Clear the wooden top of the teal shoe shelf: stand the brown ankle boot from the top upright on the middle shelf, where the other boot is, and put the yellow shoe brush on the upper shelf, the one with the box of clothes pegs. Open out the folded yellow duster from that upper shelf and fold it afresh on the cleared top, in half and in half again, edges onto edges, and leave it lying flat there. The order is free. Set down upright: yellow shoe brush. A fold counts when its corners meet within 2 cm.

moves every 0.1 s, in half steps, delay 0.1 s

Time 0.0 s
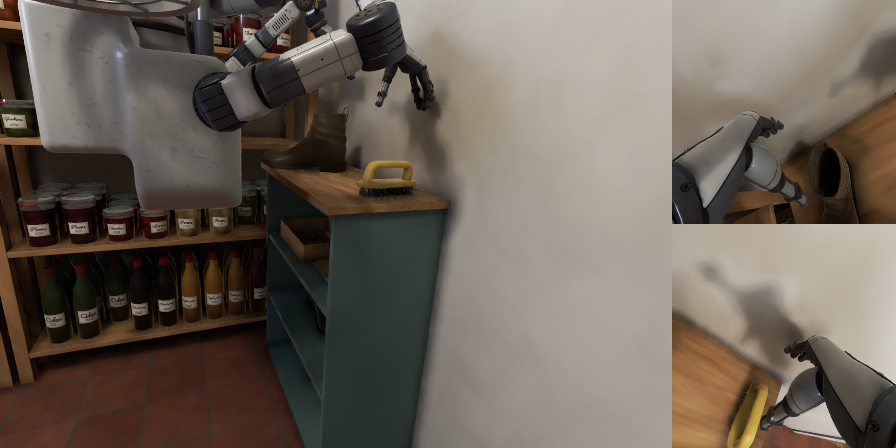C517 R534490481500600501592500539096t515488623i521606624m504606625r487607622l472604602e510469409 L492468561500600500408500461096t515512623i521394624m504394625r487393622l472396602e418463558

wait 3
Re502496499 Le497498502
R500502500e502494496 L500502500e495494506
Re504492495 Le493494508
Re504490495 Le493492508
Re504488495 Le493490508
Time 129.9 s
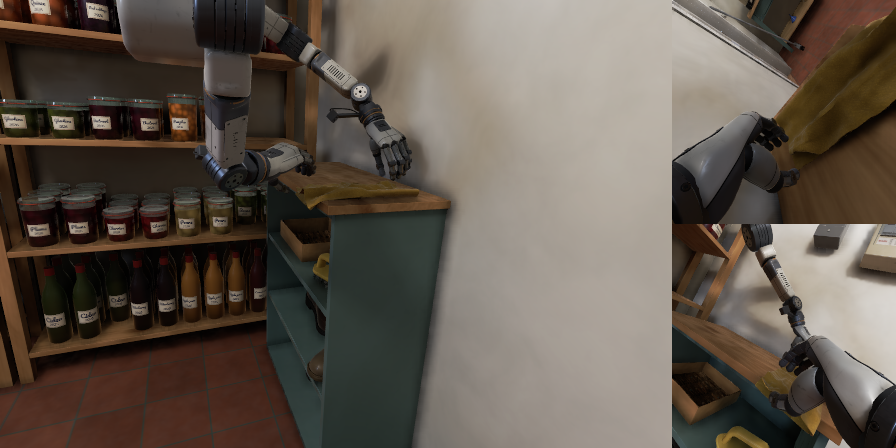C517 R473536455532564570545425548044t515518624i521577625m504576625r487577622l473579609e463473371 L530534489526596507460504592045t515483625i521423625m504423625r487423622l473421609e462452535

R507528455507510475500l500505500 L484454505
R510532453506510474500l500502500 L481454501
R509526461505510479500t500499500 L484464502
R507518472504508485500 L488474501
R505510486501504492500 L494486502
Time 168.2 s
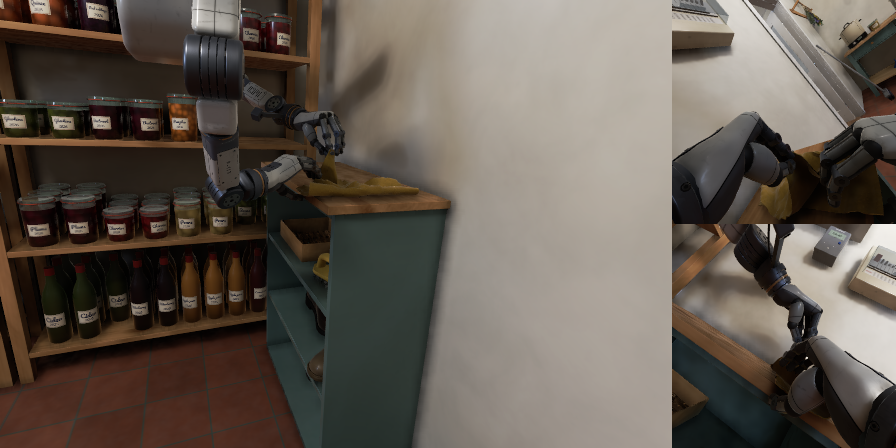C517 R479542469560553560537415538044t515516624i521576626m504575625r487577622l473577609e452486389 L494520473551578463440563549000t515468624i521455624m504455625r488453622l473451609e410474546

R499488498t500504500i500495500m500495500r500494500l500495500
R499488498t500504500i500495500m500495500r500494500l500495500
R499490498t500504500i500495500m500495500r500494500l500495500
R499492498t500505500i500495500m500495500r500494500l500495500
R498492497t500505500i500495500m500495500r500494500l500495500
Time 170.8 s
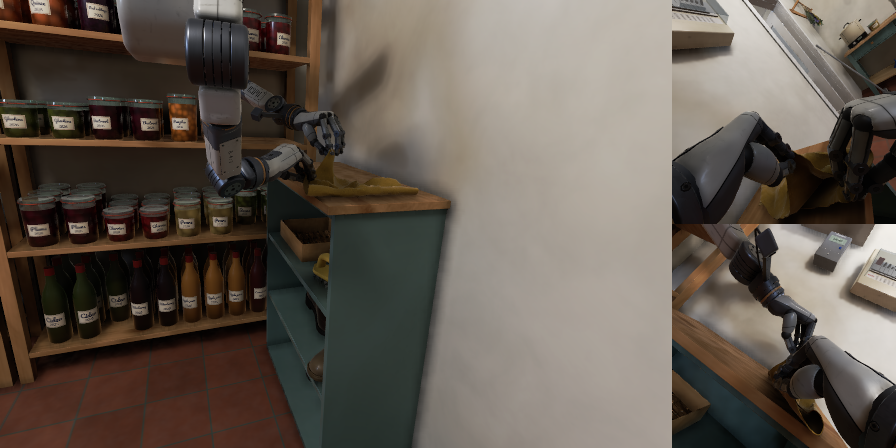C517 R478535467555554564535416541000t515540626i522550625m504549627r487547622l472548609e456482382 L494520473551578463440563549000t515468624i521455624m504455625r488453622l473451609e410474546

R497478502498486501500
R498484501498492501500
R500492500500496500500
hold
hold
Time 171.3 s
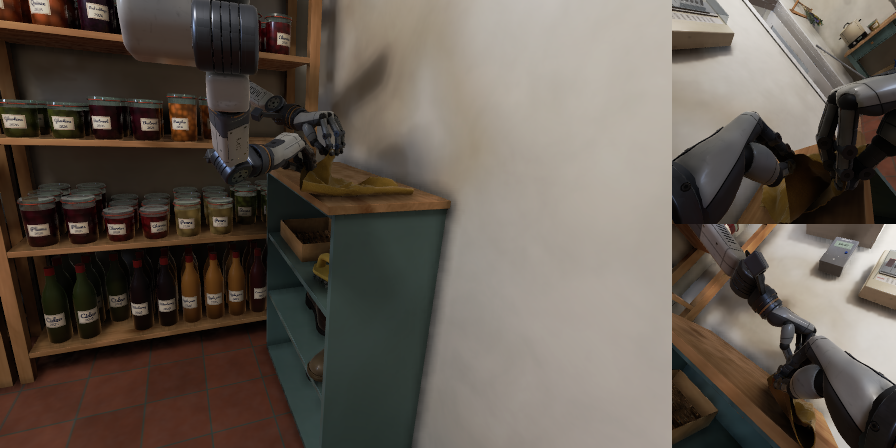C517 R477530468548556568532417546000t515540626i522550625m504549627r487547622l472548609e460479377 L494520473551578463440563549000t515468624i521455624m504455625r488453622l473451609e410474546

hold
R500492500 L504496502507506500500
R498486501 L508488504515514497500
R500476503500494500500 L514476509517516500500
R500466503500486500500 L519470516518518507500
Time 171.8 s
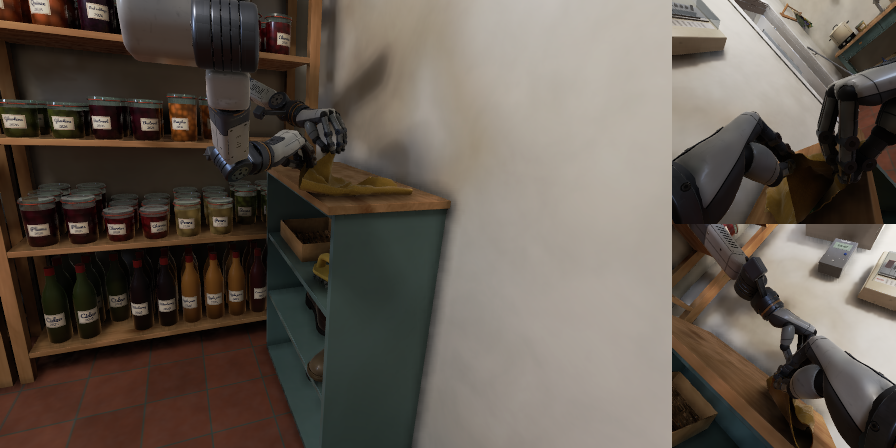C517 R477528468547556568532417546000t515540626i522550625m504549627r487547622l472548609e460478376 L495518474550579465445560558000t515468624i521455624m504455625r488453622l473451609e411473547

R500454503502478499500 L521462519518518511500e521490509
R501450504503474498500 L526456523518518514500e532486514
R501448504504472495500 L526454523516516518500
R499448506506472495500 L528454524513514518500
R498448511509470496500 L526454528511510512500
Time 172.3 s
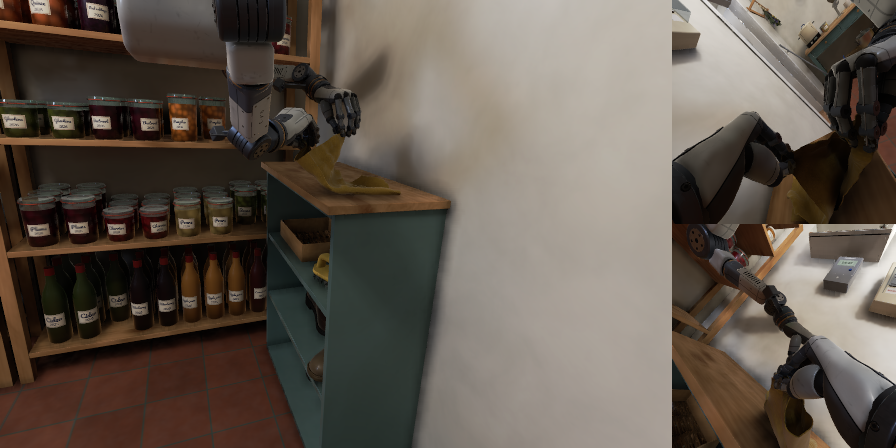C517 R476515470533553578519415550000t515540626i522550625m504549627r487547622l472548609e469470370 L501508480533590472449543575000t515468624i521455624m504455625r488453622l473451609e418469550

R496448515508468494500 L524454532510508507500
R494448519508468494500e544472503 L523456538508506501500
R494450522512468496500 L522458541506504495500
R492448526512468496500 L521456546509504491500
R490448527509470496500 L521458546507504490500
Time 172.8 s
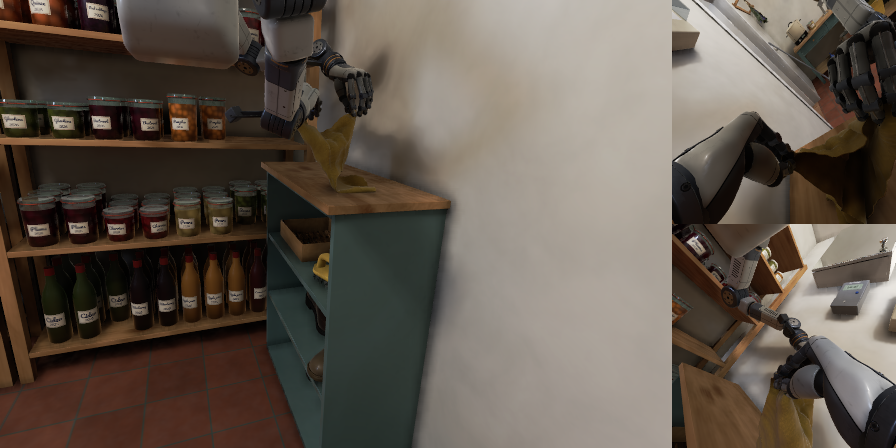C517 R474501475510545589500411545000t515540626i522549625m504549627r487547622l472548609e479463369 L507496490530593478453535581000t515468624i521455624m504455625r488453622l473451609e426461554

R491448529509470496500 L521456546507504490500
R491448529508470497500 L519458546509502489500
R492450530506474498500 L520458545511502487500
R490450530506476498500 L519460546510502490500
R488458531505480496500 L516466543509500491500
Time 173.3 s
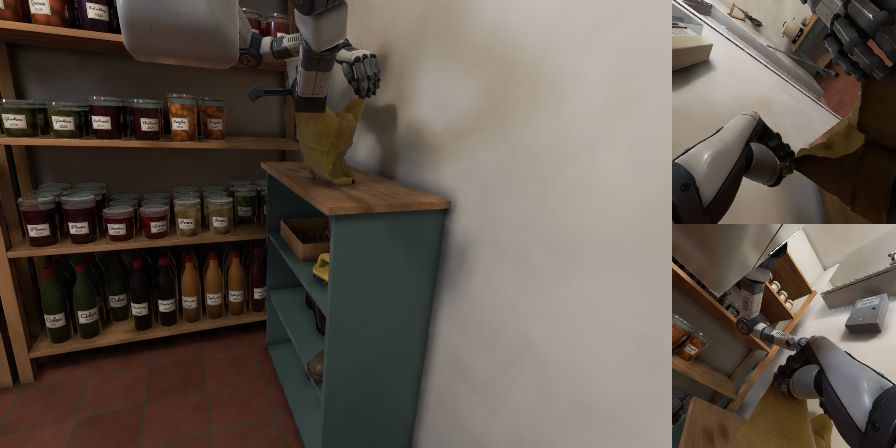C517 R471486484487539591487408537000t515540626i522549625m504549627r487547622l472548609e489459374 L513484503539591484459532585000t515468624i521455624m504455625r488453622l473451609e426455558

R488464531503484498500 L512470541508498494500
R488472531502488499500 L507476540506498495500
R490478530502492499500 L505480538505496496500
R488480531502494499500 L505482538504494499500
R487480529500494497500 L505484538
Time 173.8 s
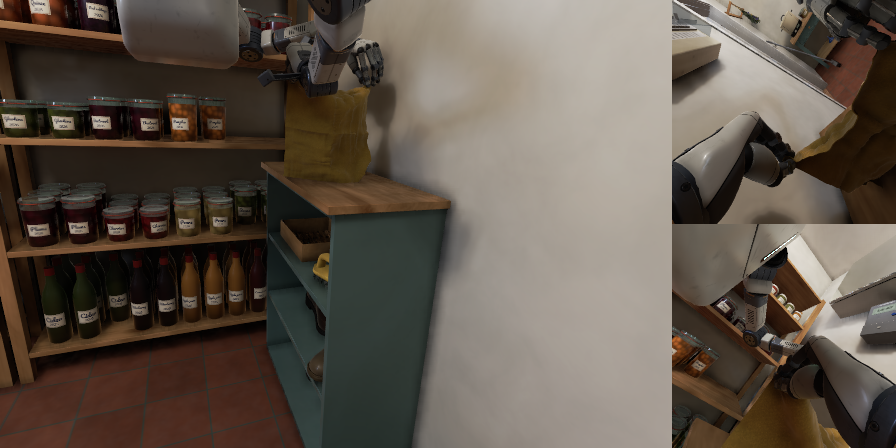C517 R467478492476537590481408533000t515540626i522549625m504549627r487547622l472548609e495459381 L516477514544589491459529586000t515468624i521455624m504455625r488453622l473451609e425451560

R488480528500494497500 L505484538502496499500
R488480528500494497500 L504484536503496498500
R490482527499494498500 L504486532
R491486521499494498500 L503486528503498500500
R495490516499494498500 L503490520
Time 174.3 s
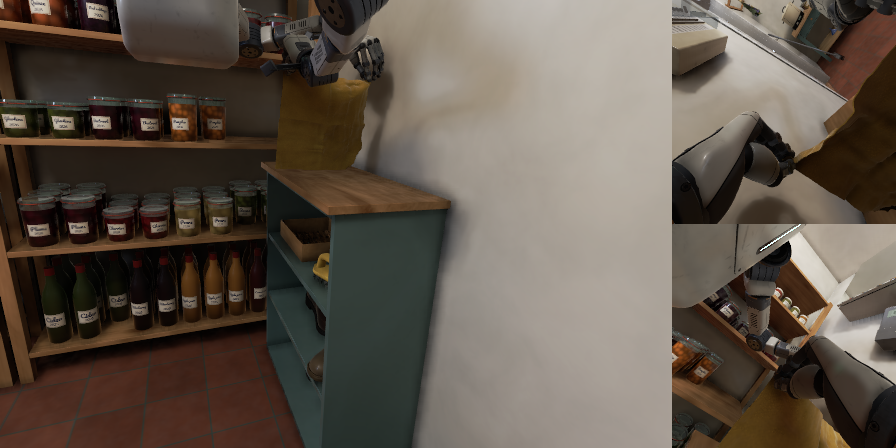C517 R464473500472538588477408532000t515540626i522549625m504549627r487547622l472548609e499460388 L517472524545589494456527586000t515468624i521455624m504455625r488453622l473451609e424448562

R495494511 L502494513501500502500
hold
R498498501500500500500
hold
R500500500
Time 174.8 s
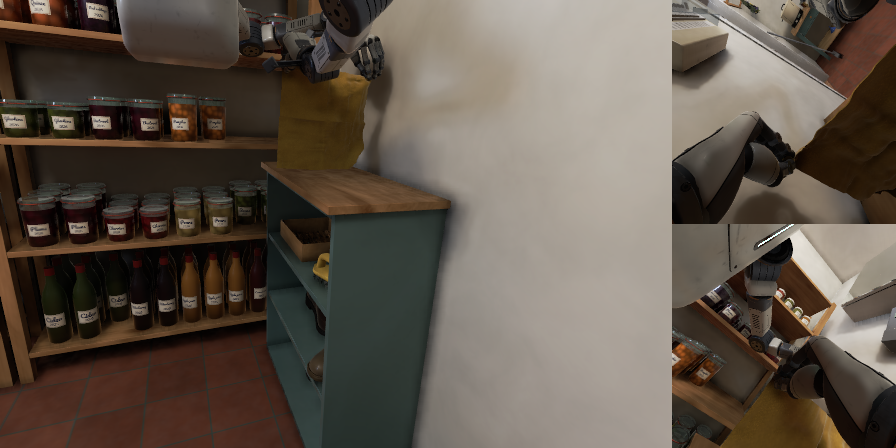C517 R463472502470539587475409532000t515540626i522549625m504549627r487547622l472548609e500460391 L517471526544590495456526586000t515468624i521455624m504455625r488453622l473451609e424447562

L500500500
hold
hold
hold
hold
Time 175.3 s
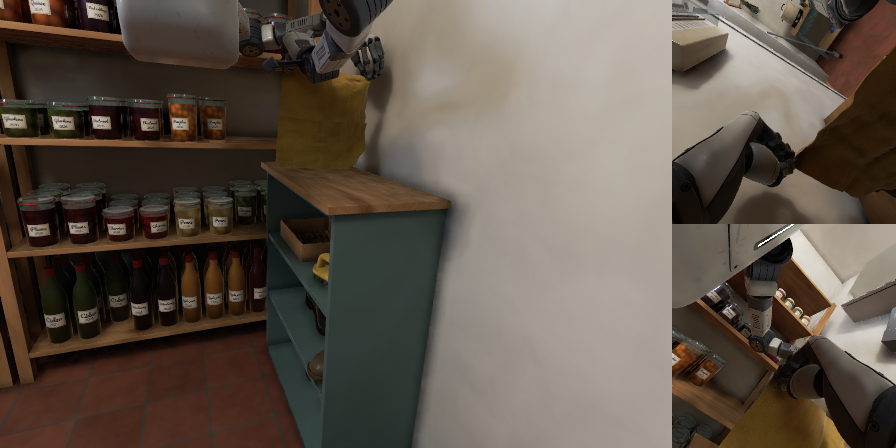C517 R463472502470538587475408532000t515540626i522549625m504549627r487547622l472548609e500460391 L517471526544590495456526586000t515468624i521455624m504455625r488453622l473451609e424447562

hold
hold
hold
hold
hold
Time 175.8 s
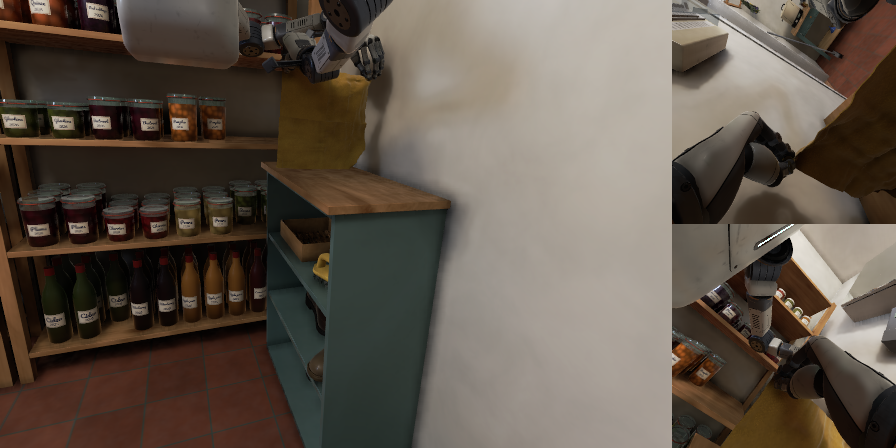C517 R463472502470539587475408532000t515540626i522549625m504549627r487547622l472548609e500460391 L517471526544590495456526586000t515468624i521455624m504455625r488453622l473451609e424447562

hold
hold
hold
hold
hold
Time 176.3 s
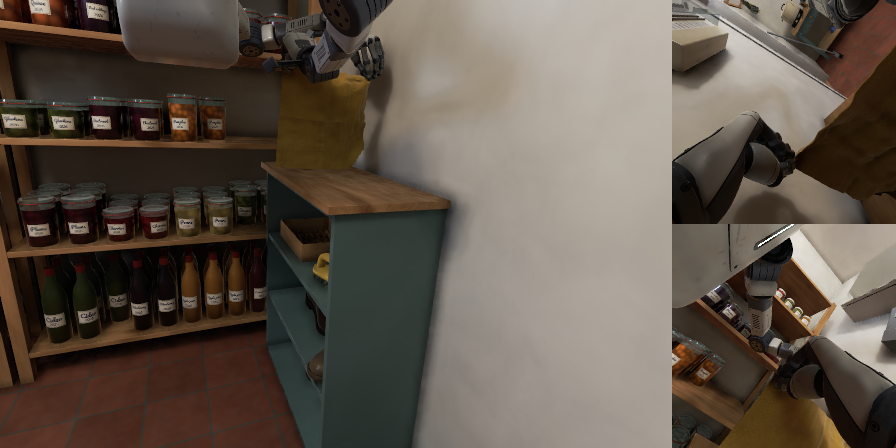C517 R463472502470539587475408532000t515540626i522549625m504549627r487547622l472548609e500460391 L517471526544590495456526586000t515468624i521455624m504455625r488453622l473451609e424447562

R502502499499496498500 L502502499497498500500
R502506499498494497500 L504506499498496497500
R503510498494496499500 L507510500502498499500
R505512496492500503500 L510512497507502502500
R505516494491502504500 L514514495511504505500
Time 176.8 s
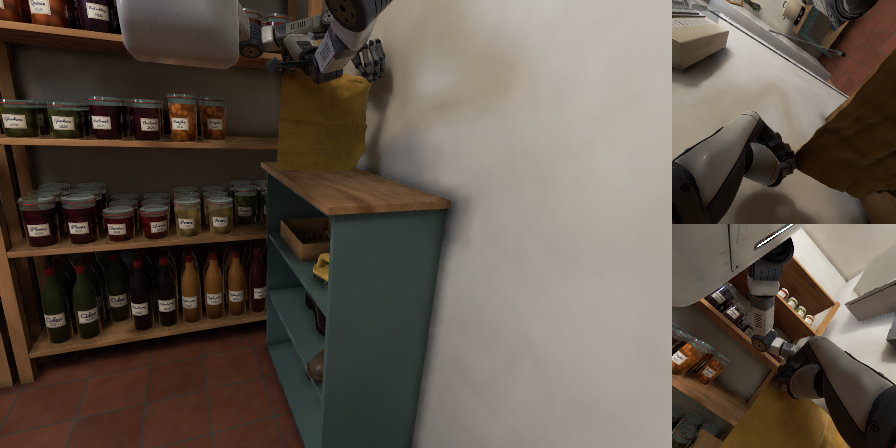C517 R463473502468541585474410534000t515540626i522549625m504549627r487547622l472548609e502458392 L518473526544589496455526585000t515468624i521455624m504455625r488453622l473451609e424448562

R506520491489504505500 L517516493512506506500
R508520487491504504500 L515518489509506506500
R508518484495504504500 L514520485505504504500
R509520481497502502500 L513522481
R510522476498502501500 L512522476500502500500
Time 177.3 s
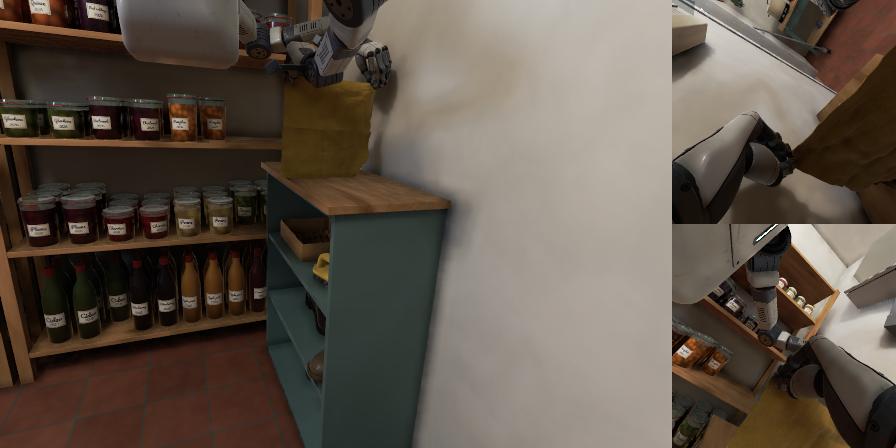C517 R465478498469546583479411541000t515540626i522549625m504549627r487547622l472548609e501458389 L522478523540592501458518589000t515468624i521455624m504455625r488453622l473451609e431449560

R513526471497502500500 L512524472498504501500
R514528468496502498500 L514528468497504500500
R516530464493504498500e498482477 L516532464
R518534460490504497500 L518536460500502500500
R519534459489504498500 L518536457500504500500e526512481
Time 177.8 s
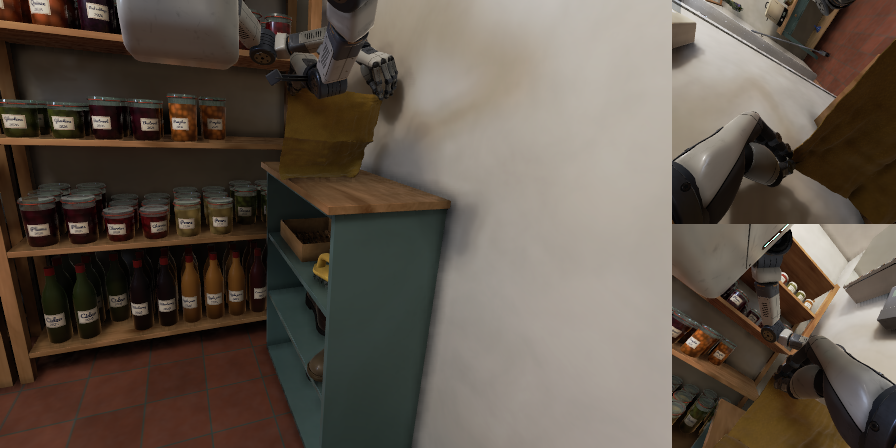C517 R469486489472550582479413545000t515540626i522549625m504549627r487547622l472548609e499455383 L526486515540591499460519590000t515468624i521455624m504455625r488453622l473451609e436453556

R518536457488504497500 L519538454498504501500
R518538457486504495500 L520540456500502500500
R518542457484504495500 L520544453
R518546457484504495500 L521546455503502500500
R519550454484504495500 L520550453
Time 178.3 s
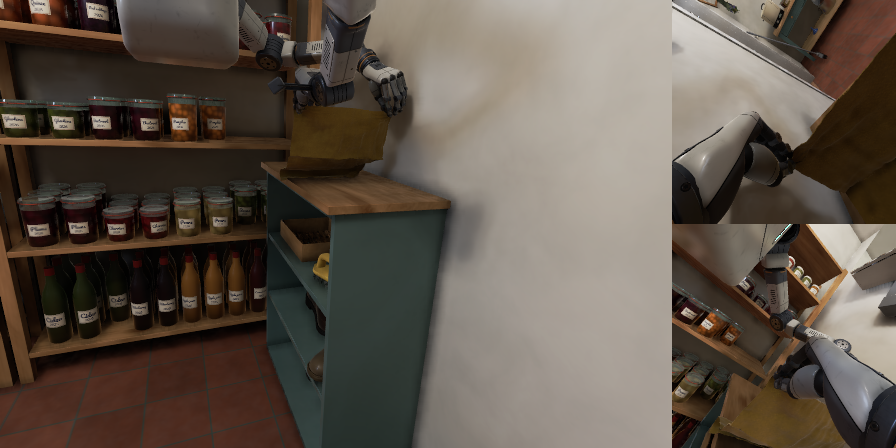C517 R474497477477561576478421557000t515540625i522550625m504549627r487547622l472548609e497449375 L532497502540592498462518591000t515468624i521455624m504455625r488453622l473451609e443458550

R519550454484504495500 L519550454
R517550455482504496500 L519552454
R519550454481504494500 L520554453502500499500
R520550456480504493500 L522554452
R520552456480504493500 L519552451502500499500
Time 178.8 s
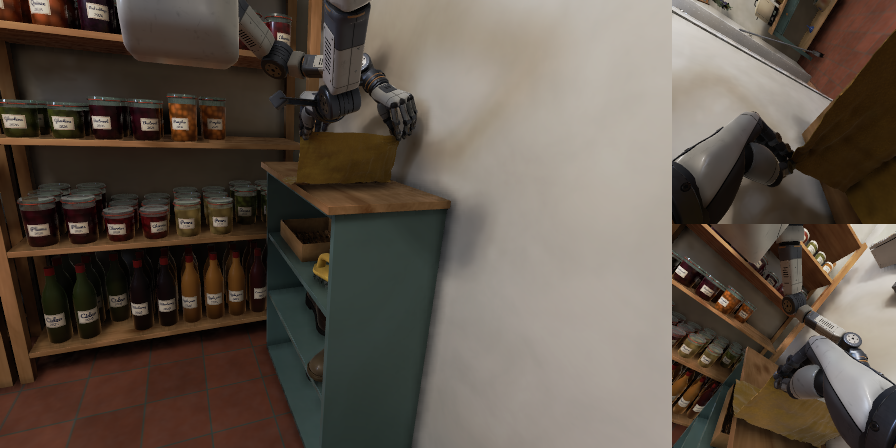C517 R480512464484574565477433570000t515540625i522550626m504549627r487547622l472548609e494446371 L537511489539592499463517591000t515468624i521455624m504455625r488453622l473451609e450464539

R518550457482504493500 L519550454502500499500t501495499
R516548461484504495500 L518548457503500498500t501496500
R516544464485504496500 L516544461
R514542465486504495500 L516544464
R514540468489504495500 L514542468
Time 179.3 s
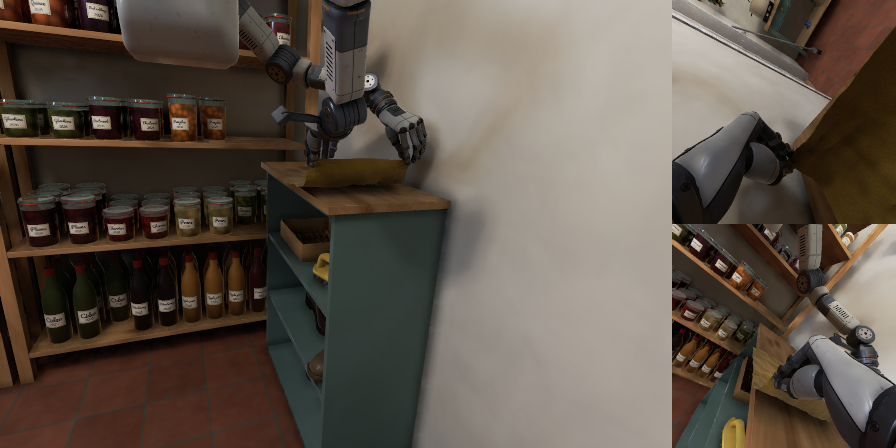C517 R485525452490584553476446581000t515540625i522550626m504549627r487547622l472548609e493446369 L542525477540592501463516591000t515467624i521455624m504455625r488453622l473451609e456468526

R512540469493502498500 L514538468502498499500
R513538471494502499500 L515538469t501496499
R511534475 L513534473e520494453
R511530477497502500500 L508528477e522490459
R505520484500502500500 L507520485500502500500e516490468
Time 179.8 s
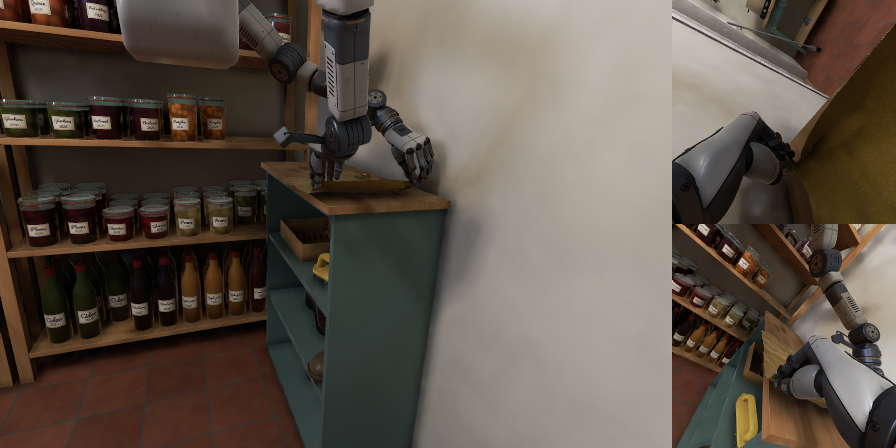C517 R488535444493587549477451584000t515540625i522550626m504549627r487547622l472548609e492448369 L546535469540591502462515591000t515467624i521454624m504455625r488453622l473451609e461469512

R505514489 L506514491e513492473
R504506495500502500500 L504506495
hold
R500500500
hold
hold
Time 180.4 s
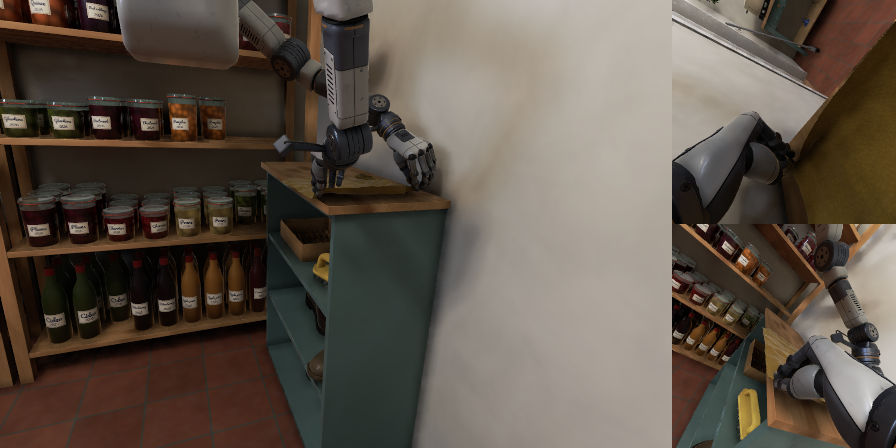C517 R489538442493587549479451584000t515540625i522550626m504549627r487547622l472548609e491450370 L547537467540592501463515592000t515467624i521454624m504455625r488453622l473451609e463467506

L500502497
L502502493t500501499i500495501m500493501r499493501l498494501
L503502490t500508500i500482503m500483501r499484501l498484501
L505500489t500513500i501475502m500472502r499472502l499477501
L503502490i500477501m500480501r500481500l501478499
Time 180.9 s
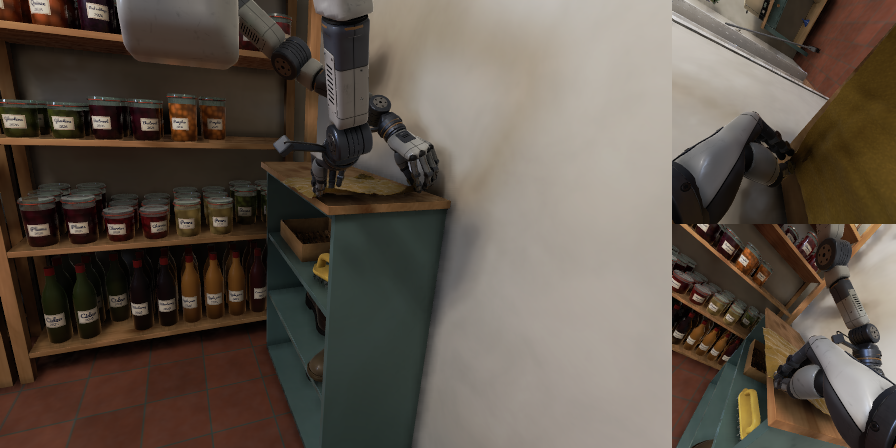C517 R489538442493587549479451584000t515540625i522550626m504549627r487547622l472548609e491450370 L547538466540592501463515592011t515471624i521446626m504444625r487443623l471441610e464467504

L503502490i500484499m500487500r501491498
L504502492i499493499r501496498
L506498491
L505492496
L500484500e499500533
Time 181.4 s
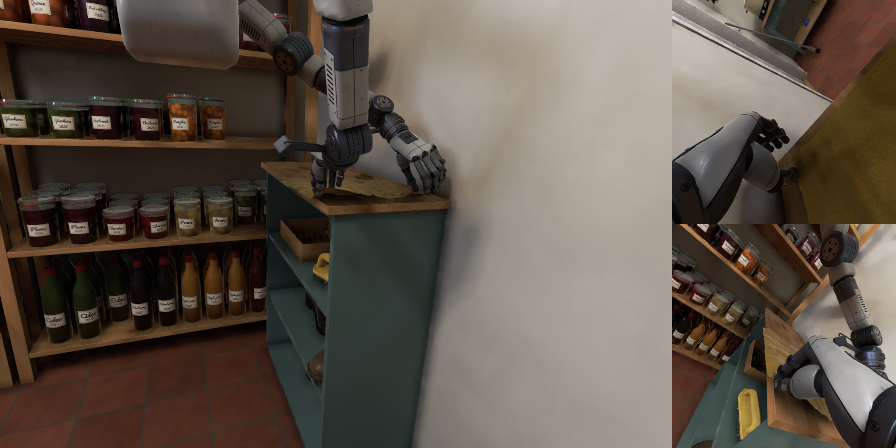C517 R489538442493587549479451584000t515540625i522550626m504549627r487547622l472548609e491450370 L548538463540592501463515592039t515480624i521426625m504426626r487426622l472423609e466465499

L495472504
L490464503
L485462516
L478468534498500501500
L468480555
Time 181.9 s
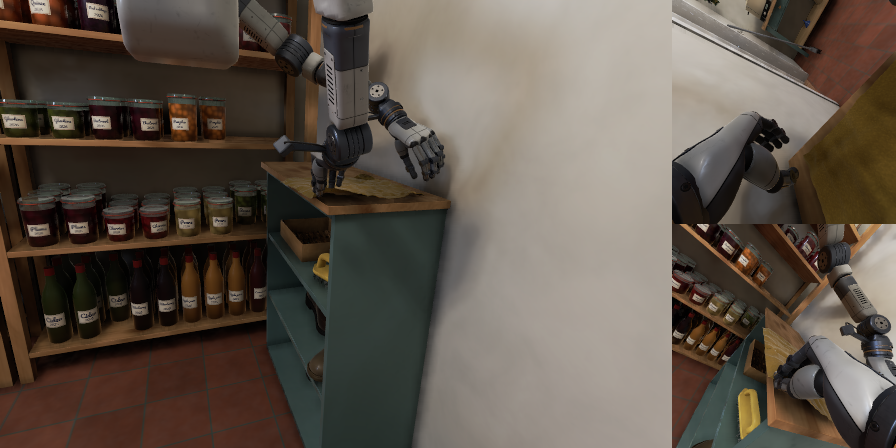C517 R489538442493587549479451584000t515540625i522550626m504549627r487547622l472548609e491450370 L546529466540592501463515592039t515480624i521426625m504426626r487425622l472423609e465464514

L460488571498500501500
L457492581498498501500
L458492582497498502500
L458492582e451492565
L457494581e449490559
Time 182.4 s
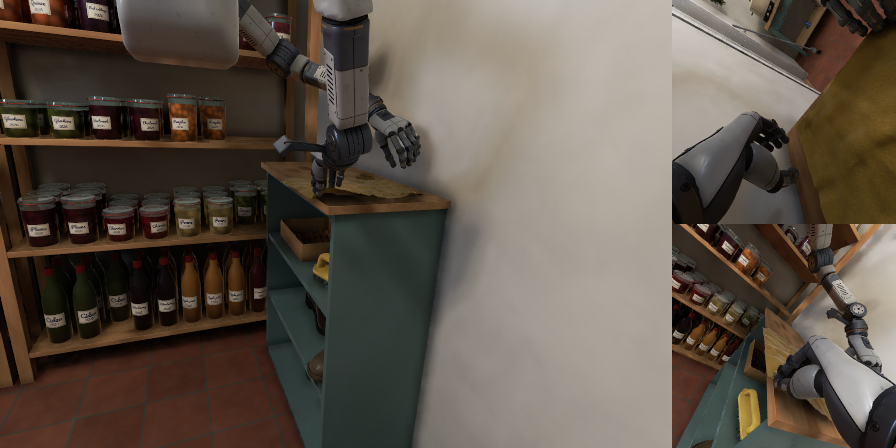C517 R489538442493587549479451584000t515540625i522550626m504549627r487547622l472548609e491450370 L535526486539592500462516591039t515480624i521426625m504426626r487425622l472423609e454463535

L457494583498500501500e447492553
L457494583e445494547
L459494579498500501500e449492539
L463496572
L473496554498500501500
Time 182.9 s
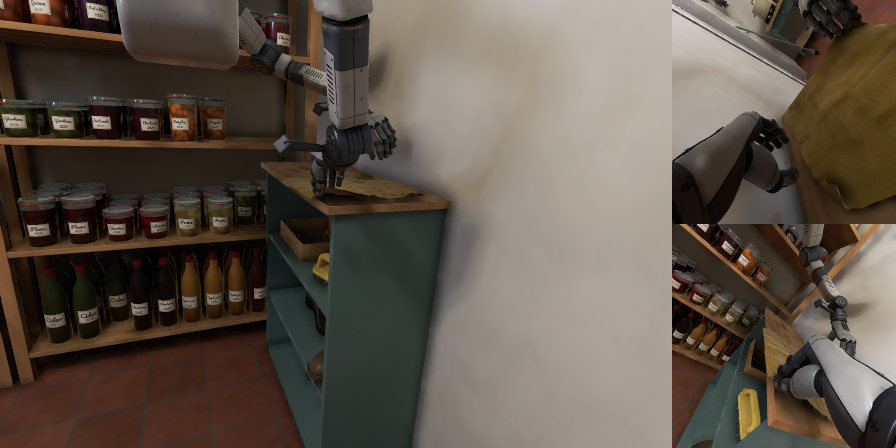C517 R489538442493587549479451584000t515540625i522550626m504549627r487547622l472548609e491450370 L523524508539592499462517591039t515480624i521426625m504426626r487425622l472423609e439461549

L482498536500500503500
L492498516
hold
hold
hold
L500506500502506503500
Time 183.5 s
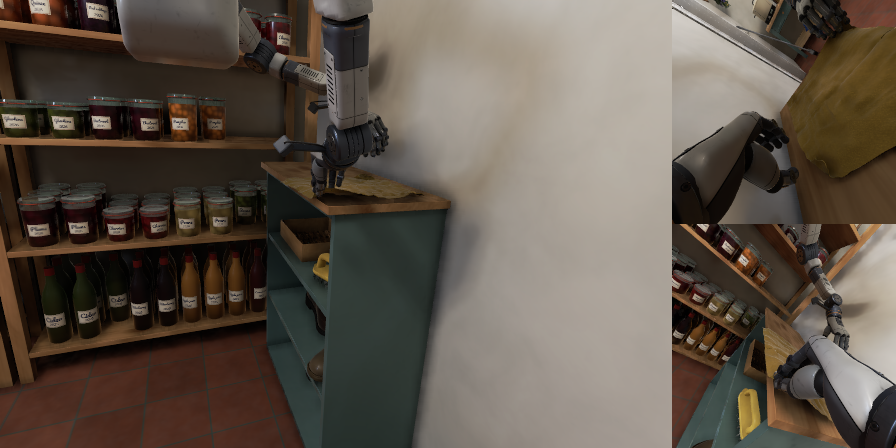C517 R489538442493587549479451584000t515540625i522550626m504549627r487547622l472548609e491450370 L520524515538592498461517591039t515480624i521426625m504426626r487425622l472423609e434460553

L498510501506512508500
L498514501509518513500
L497516502513524515500
R500500500501500502500 L496520501516526518500
L496520501514526519500
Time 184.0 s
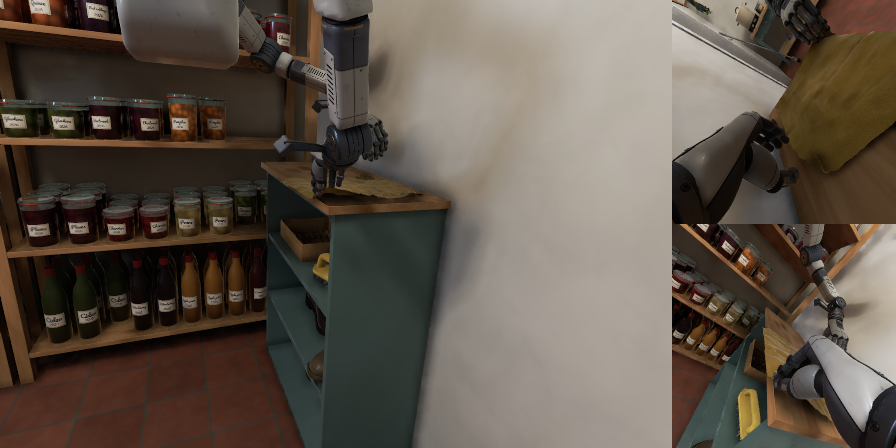C517 R489538442493587549479451584000t515540625i522550626m504549627r487547622l472548609e491450370 L519527515530595500473508596039t515481624i521426625m504426626r487425622l472423609e440459550

L496520501514526519500
L496520501513526518500
L497520500512524516500
L497520500512520513500
L497520500508512507500
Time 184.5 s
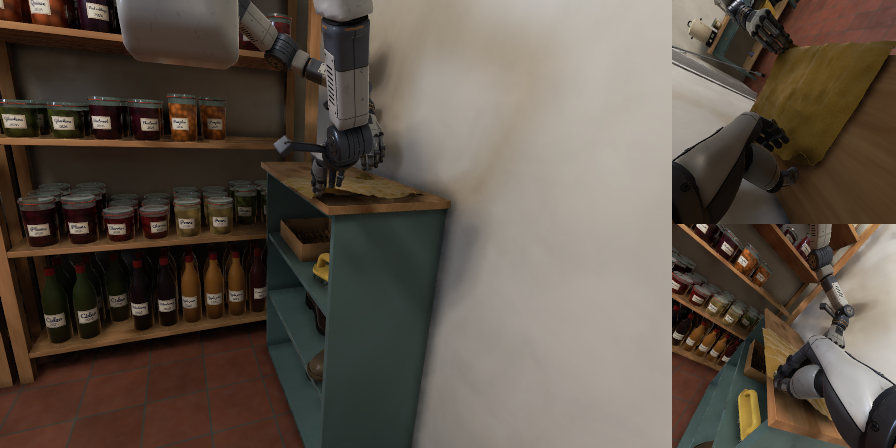C517 R489538442493587550479450584000t515540625i522550626m504549627r487547622l472548609e492450370 L517533516514599507497493600039t515480624i521426625m504426626r487425622l472423609e453458541

L497522500502504503500
L500524500
L501522502500500500500
L502516506
L503510510
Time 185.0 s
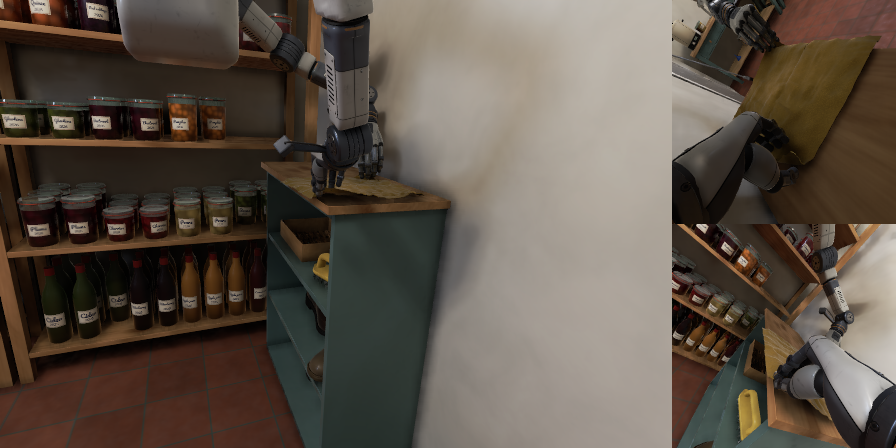C517 R489538442493587550479450584000t515540625i522550626m504549627r487547622l472548609e492450370 L517539516511599510503490599039t515480624i521426625m504426626r487425622l472423609e457459535

L505504514
L506500518
L506500518
L506500518
L506500518
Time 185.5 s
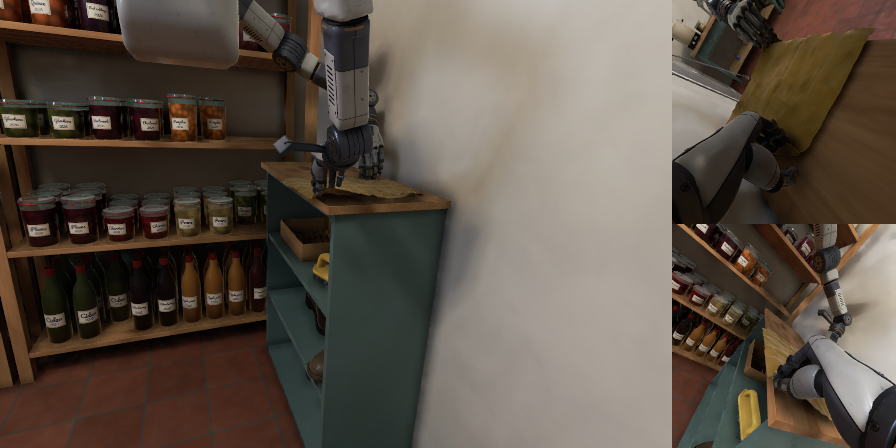C517 R489538442493587550479450584000t515540625i522550626m504549627r487547622l472548609e492450370 L518540520511599510503490599039t515480624i521426625m504426626r487425622l472423609e460459532

L505500516
L502500513
L503500510
hold
hold
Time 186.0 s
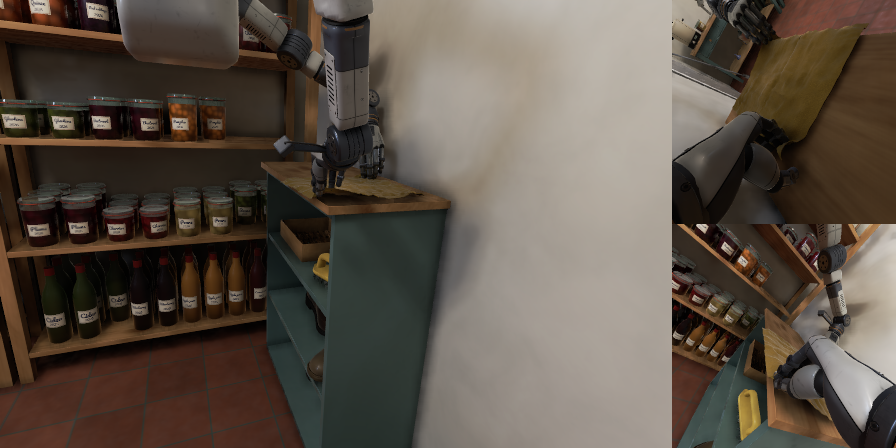C517 R489538442493587550479450584000t515540625i522550626m504549627r487547622l472548609e492450370 L519540524511599510503490599039t515480624i521426625m504426626r487425622l472423609e464458527

hold
hold
hold
L500498500t500495500i500505500m500506499r500505500l500505500
L500498497
Li500505500m500506500r500505500l500505500
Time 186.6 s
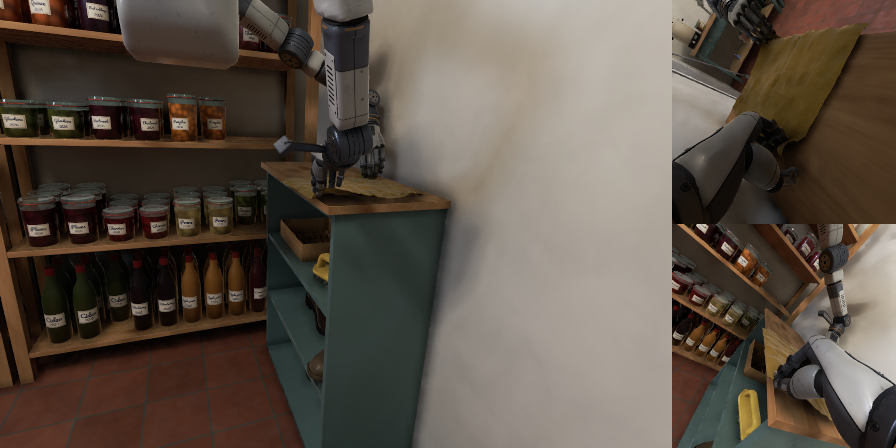C517 R489538442493587550479450584000t515540625i522550626m504549627r487547622l472548609e492450370 L519540524511599510503490599038t515480624i521427625m504427626r487426622l472424609e464457527

L502500496t500496500i500505500m500505500r500505500l500505500
Li500505500m500505500r500505500l500505500
L502498496t500497500i500505500m500505500r500505500l500505500
L502498496t500497500i500505500m500505500r500505500l500505500
Lt500497500i500505500m500505500r500505500l500505500
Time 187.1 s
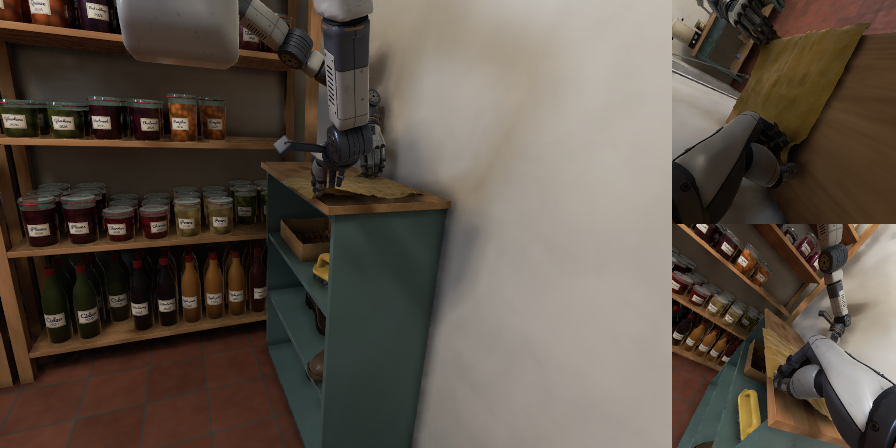C517 R489538442493587550479450584000t515540625i522550626m504549627r487547622l472548609e492450370 L520540523511599510503490599023t515474624i521435625m504436625r487435622l472432609e464458527

L500498497t500496500i500505500m500505500r500505500l500505500
L502498496t500496500i500506500m500505500r500505500l500505500
Lt500496500i500506500m500505500r500505500l500505500
L500498497t500496500i500506500m500505500r500505500l500505500
L501498494t500496501i500506500m500505500r500505500l500505500
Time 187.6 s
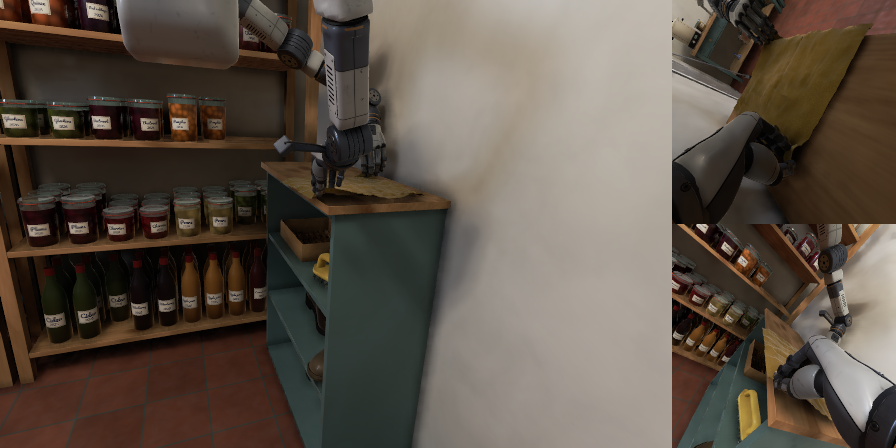C517 R489538442493587550479450584000t515540625i522550626m504549627r487547622l472548609e492450370 L520539523511599510503490599010t515468624i521443626m504444626r487442622l472440609e464458527

L499502496t500496500i500506499m500506499r500505500l500506500
L499502496t500495500i500507499m500506500r500505500l500506500
Lt500494500m500505500r500506500l500506500
L500500500t500495500
Lt500494500
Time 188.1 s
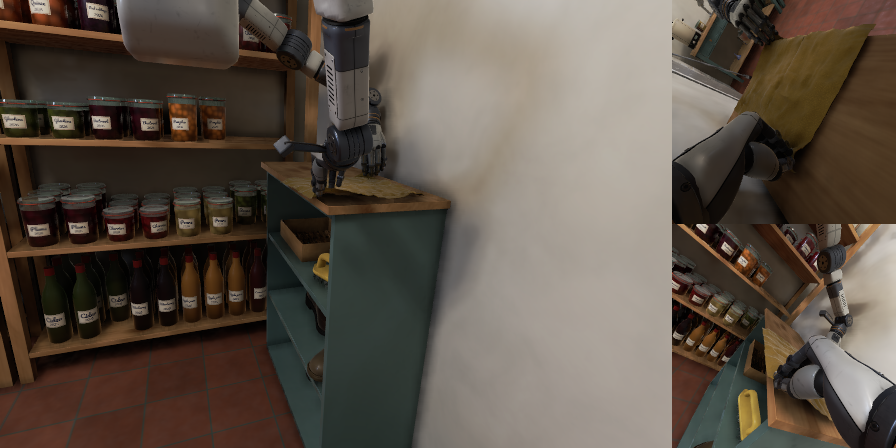C517 R489538442493587550479450584000t515540625i522550626m504549627r487547622l472548609e492450370 L520539521511599510503490599000t515463625i521451625m504452626r487450622l472449610e463458528

L500498500496498498500t500492499
L500496503489492495500t500492499
L499494506481488491500i500501500
L499492506477486489500t501492497i499504499m500503499
L499490506476484488500t501488495i499507497m501504498
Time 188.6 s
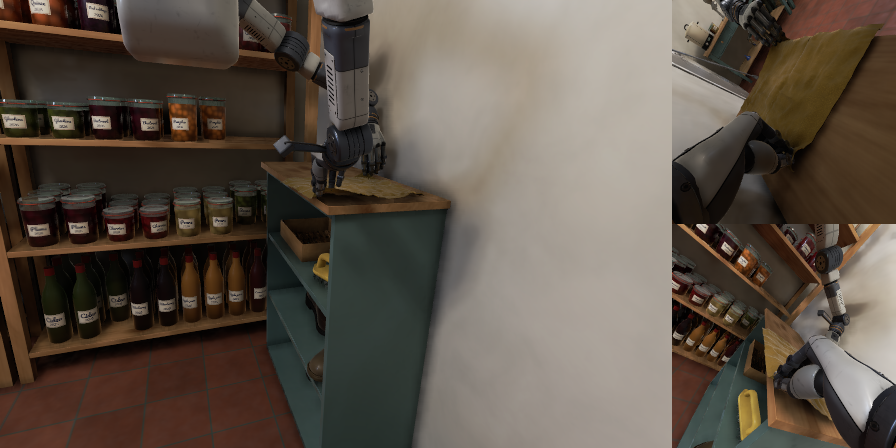C517 R489538442493587550479450584000t515540625i522550626m504549627r487547622l472548609e492450370 L520538522514599503498497600000t515459626i521449626m504452626r487453622l472451609e460459531

L499492506475482486500t501486495i499509497
L499492506476484488500m501504498
L498492507475484489500
L498492507475484489500t501487495
L499492506476484488500
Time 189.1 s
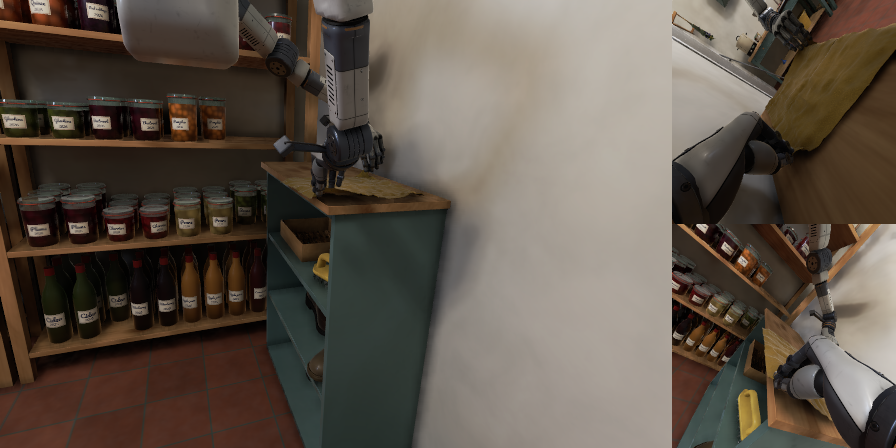C517 R489538442493587550479450584000t515540625i522550626m504549627r487547622l472548609e492450370 L520536523527595483483521596000t515458625i521449626m504453626r487453622l472451609e453463537

L498494504480486490500
L498496504487490492500
hold
Lt500499500i499500500m500497500r500496500l500496500
Lt500500499i500499500
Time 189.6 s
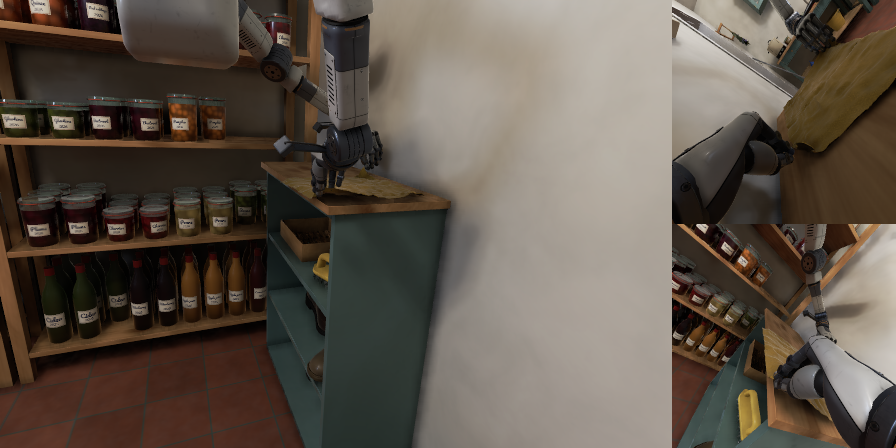C517 R489538442493587550479450584000t515540625i522550626m504549627r487547622l472548609e492450370 L520534524537589473476537590000t515458625i521450626m504453626r487453622l472451609e449466537

Lr500497500
Lt500498499i500501499m500499499l500499500
Lt500495499m500500499
Lt501494499i500500499
hold
Lt501495499i500499500
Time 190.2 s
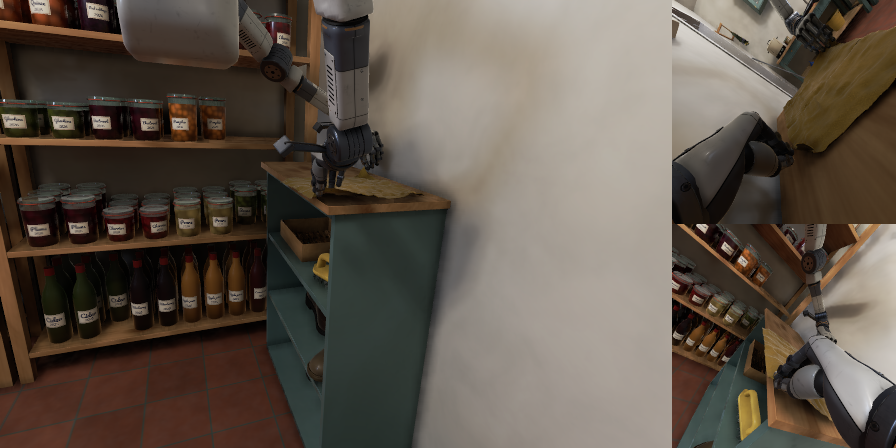C517 R489538442493587550479450584000t515540625i522550626m504549627r487547622l472548609e492450370 L520534523536589473476537590000t514460625i521451625m504450625r487449622l472447609e449466537

Lt501496499
hold
hold
Lt501496498
Li501499500
hold
hold
Lt501495499i500499500
Lm500501500
hold
Lt501496499i500498500
Lt501497499
hold
hold
hold
hold
hold
hold
hold
hold
hold
Lt500496499
hold
hold
hold
hold
hold
hold
hold
hold
hold
hold
hold
hold
hold
hold
hold
hold
hold
hold
hold
hold
hold
hold
hold
hold
hold
hold
hold
hold
hold
hold
hold
hold
hold
hold
hold
hold
hold
hold
hold
hold
hold
hold
hold
hold
hold
Lt501496499
hold
hold
hold
hold
hold
hold
hold
hold
hold
hold
hold
hold
hold
hold
hold
hold
hold
hold
hold
hold
hold
hold
hold
hold
hold
hold
hold
hold
hold
Li500499500
hold
hold
hold
hold
hold
hold
hold
hold
hold
hold
hold
hold
hold
hold
hold
hold
hold
hold
Li501498500
hold
Lt501497499
hold
hold
hold
hold
Li500498500
hold
hold
hold
hold
hold
hold
hold
hold
hold
hold
hold
hold
hold
hold
hold
hold
hold
hold
hold
hold
hold
hold
hold
hold
hold
hold
hold
hold
hold
hold
hold
hold
hold
Lt501496499
hold
hold
hold
hold
hold
hold
hold
hold
hold
hold
hold
hold
hold
hold
hold
hold
hold
hold
hold
hold
hold
hold
hold
Lt500497499
hold
hold
Lt501496499
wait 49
Li500499500
hold
hold
hold
hold
hold
hold
Li500498500
hold
hold
L500498500t501500499i500495501m500497500r500497500l499497500
L500494500t501509500i501486502m500488501r500491500l499493500
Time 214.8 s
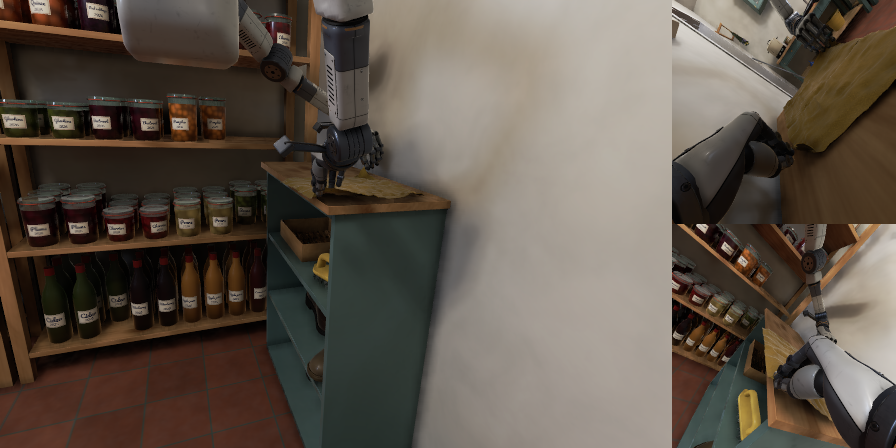C517 R489538442493587550479450584000t515540625i522550626m504549627r487547622l472548609e492450370 L520534523536589473476537590000t514460625i521451625m504450625r487449622l472447609e449466537

L499492498t501517500i502479502m500484501r500486500l500482500
L499488498t500517500i501481501m500483500r500483500e489496515
L499488498500502500500t500512500i500485499m500488499e492492516
L497490500502504499500i499493498r500492500l500494500
L495496496504506499500t501501500l500497500
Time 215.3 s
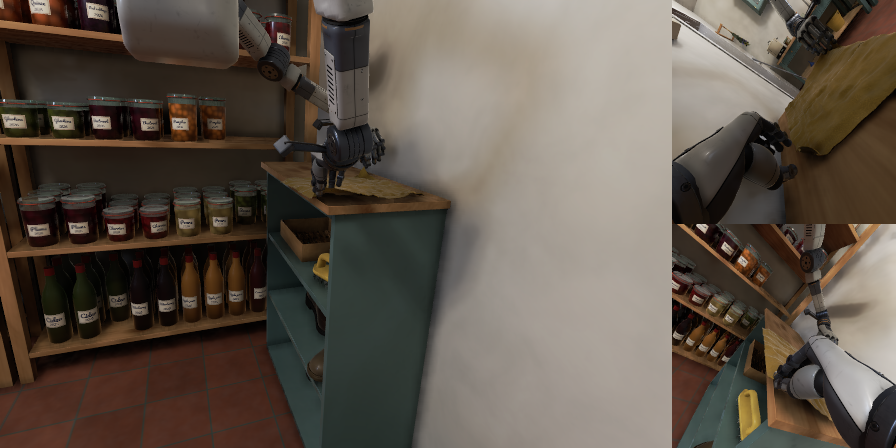C517 R489538442493586550479450584000t515540625i522550626m504549627r487547622l472548609e492450370 L520532523536589473476537590031t514477624i522431627m504431625r487431622l472429609e447465541

L491500494509508499500
L491500491510510497500i499501499
L490500493509512499500
L490500493509510499500
L491500491509510499500
